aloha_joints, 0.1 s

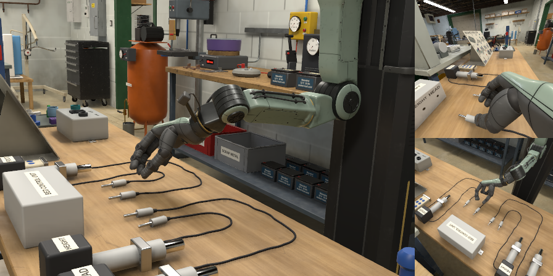R joints -4 -12 110 -43 -67 112, 540 -101 68, 63 1 -78, 2 -100 1, 28, tips 20 32 149, 31 80 150, 8 80 150, -13 49 80. Torso joints 734. Base. Camera 927 903 397, -47 -85 -23, -88 48 3
[-0.066, -0.202, 1.916, -0.750, -1.178, 1.952, 0.24, 0.020, 0.032, 0.149, 0.031, 0.080, 0.150, 0.008, 0.080, 0.150, -0.013, 0.049, 0.080, 0.734, 0.000, 0.000, 0.000]

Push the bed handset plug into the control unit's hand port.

[-0.067, -0.204, 1.896, -0.750, -1.160, 1.972, 0.24, 0.019, 0.032, 0.149, 0.031, 0.080, 0.150, 0.008, 0.079, 0.150, -0.013, 0.049, 0.080, 0.734, 0.000, 0.000, 0.000]
